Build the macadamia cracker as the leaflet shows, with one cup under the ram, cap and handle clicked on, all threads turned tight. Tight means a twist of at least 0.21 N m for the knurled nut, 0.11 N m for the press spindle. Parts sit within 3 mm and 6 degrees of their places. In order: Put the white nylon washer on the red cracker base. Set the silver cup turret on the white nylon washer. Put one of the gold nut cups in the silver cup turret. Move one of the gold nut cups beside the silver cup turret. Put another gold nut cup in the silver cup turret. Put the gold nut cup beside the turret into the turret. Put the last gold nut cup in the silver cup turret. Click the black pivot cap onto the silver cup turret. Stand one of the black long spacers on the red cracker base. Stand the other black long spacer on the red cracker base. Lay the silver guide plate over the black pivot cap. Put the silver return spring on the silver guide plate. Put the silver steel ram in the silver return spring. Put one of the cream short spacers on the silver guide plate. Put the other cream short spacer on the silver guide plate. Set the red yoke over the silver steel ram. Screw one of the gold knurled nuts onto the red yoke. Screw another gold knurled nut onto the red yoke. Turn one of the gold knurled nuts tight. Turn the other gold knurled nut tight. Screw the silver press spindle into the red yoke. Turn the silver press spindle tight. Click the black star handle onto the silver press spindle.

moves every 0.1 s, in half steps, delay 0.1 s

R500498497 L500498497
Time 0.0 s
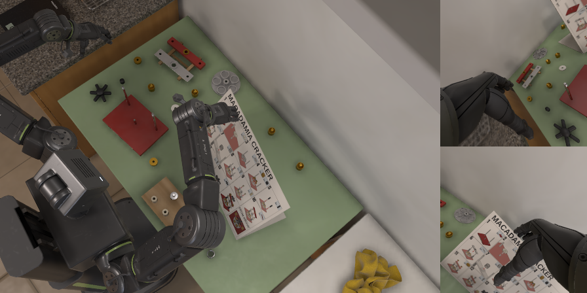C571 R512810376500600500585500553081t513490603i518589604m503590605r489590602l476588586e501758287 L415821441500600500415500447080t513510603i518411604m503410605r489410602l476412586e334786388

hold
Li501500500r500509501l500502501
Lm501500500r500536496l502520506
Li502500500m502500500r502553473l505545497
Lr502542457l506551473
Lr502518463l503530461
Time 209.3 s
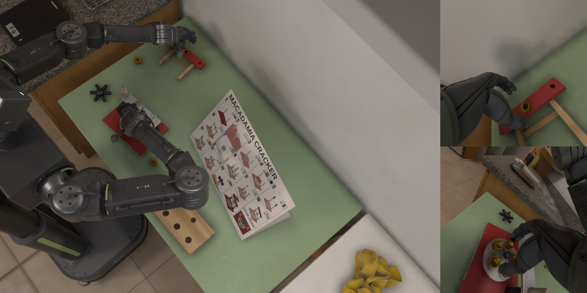C571 R439862392500600501451499587058t512504605i520574606m505574605r492534554l482533548e495794316 L485874477500600500434500425058t512496605i520425605m506425606r492466555l482467550e398810440

R580556394499498498500e492498380
R575550403499498498500r500500501e486506385
R564544416e480520397
R547536436e479526420
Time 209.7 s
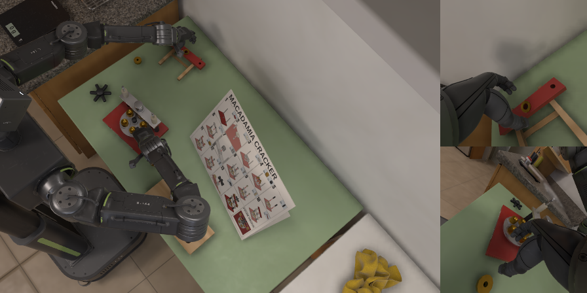C571 R452872375500600501449499586058t512504605i520574606m505574605r492534555l482533550e494793296 L485874477500600500434500425058t512496605i520425605m506425606r492466555l482467550e398810440

R531530459499498498500e485522451
R516522478e493514480
Re498508497
hold
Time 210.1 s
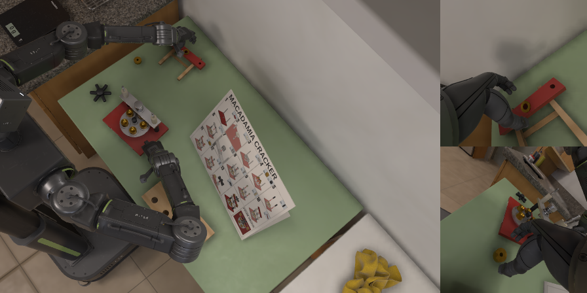C571 R458877366500600501448500586058t512504605i520574606m505574605r492534556l482533550e491797285 L485874477500600500434500425058t512496605i520425605m506425606r492466555l482467550e398810440

R497500500500498500500
R497500500 L496498498
hold
hold
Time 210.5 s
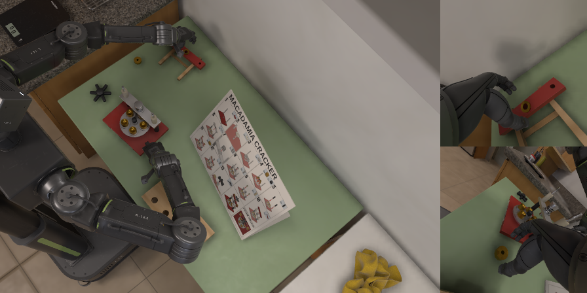C571 R459878366500600500448500585058t512504605i520574606m505574605r492534556l482533550e491797285 L485874477500600500434500425058t512496605i520425605m506425606r492466555l482467550e398810440

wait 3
R496498501
R494498502
hold
hold
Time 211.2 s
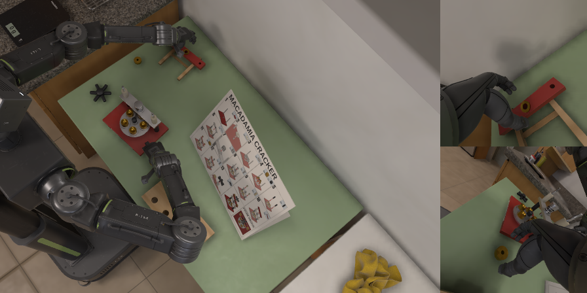C571 R459878366500600501448500585058t512504605i520574606m505574605r492534556l482533550e491797285 L485874476500600500434500425058t512496605i520425605m506425606r492466555l482467550e398810440

hold
hold
L498510497
L498522497
L498532497500502500500
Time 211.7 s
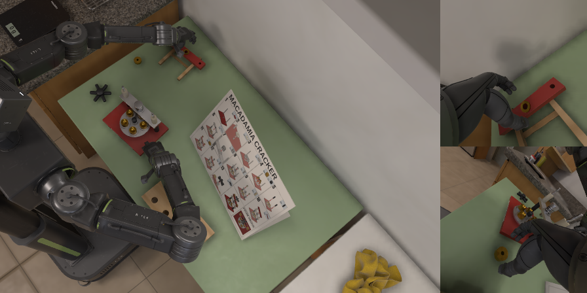C571 R458878366500600500448500585058t512504605i520574606m505574605r492534556l482533550e491797286 L485874477500600500434500425058t512496605i520425605m506425606r492466555l482467550e398811440

L499536498
L499532498
L498528497
L496518498
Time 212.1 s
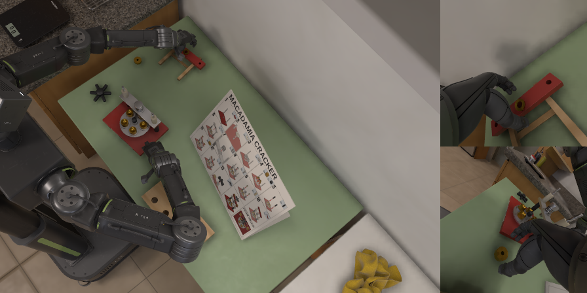C571 R459878366500600500448500585058t512504605i520574606m505574605r492534556l482533550e491797286 L485880476500600500434500425058t512496605i520425605m506425606r492466555l482467550e400814436

hold
hold
hold
hold
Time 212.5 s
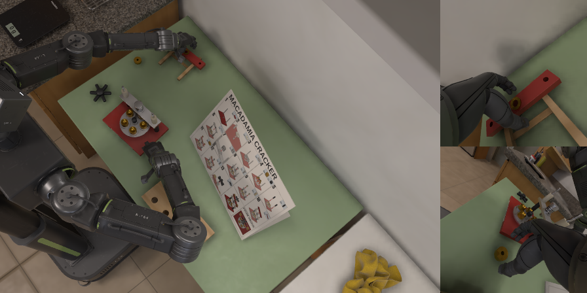C571 R459878366500600501448500585058t512504605i520574606m505574605r492534556l482533550e491797286 L485882476500600500434500425058t512496605i520425605m506425606r492466555l482467550e402815434

hold
hold
L495496496
hold
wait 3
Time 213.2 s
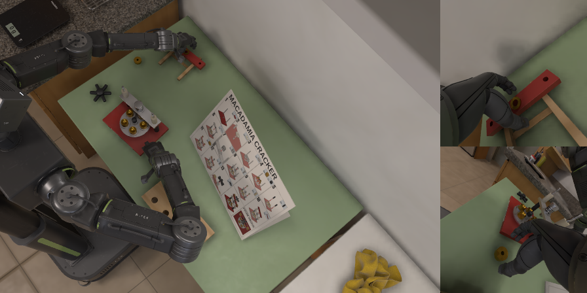C571 R459878366500600501448500585058t512504605i520574606m505574605r492534556l482533550e491797286 L485882476500600500434500425058t512496605i520425605m506425606r492466555l482467550e401815435

L496500498t500495500i500505500m500505500
L496502498
Li500505500m500505500
Lt500496500i500505500m500505500
Lt500496500i500505500m500506500
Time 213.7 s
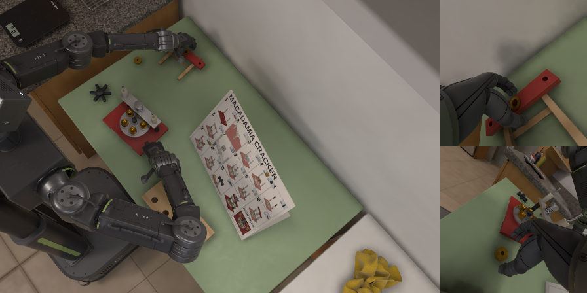C571 R459878366500600501448500585058t512504605i520574606m505574605r492534556l482533550e491797286 L485883476500600500434500425049t513491605i520430605m506430606r492466555l482467550e402815435

Lt500496500i500505500m500506500
Lt500496500i500505500m500506500
Lt500496500i500505500m500506500
Lt500496500i500505500m500506500
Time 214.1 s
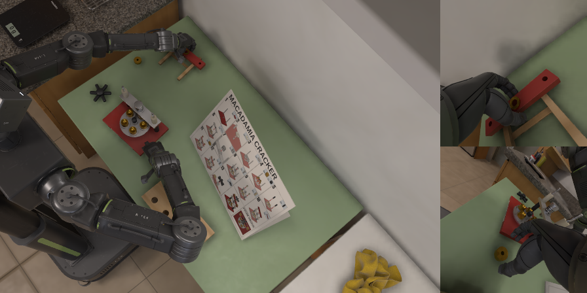C571 R459878366500600501448500585058t512504605i520574606m505574605r492534556l482533550e491797286 L485883476500600500434500425037t513487605i520436605m506437606r492466555l482467550e402815434

Lt500496500i500505500m500506500
Lt500495500i500505500m500501500
L494498499t500495500i500506500
Lt500499500i500502500m500503499
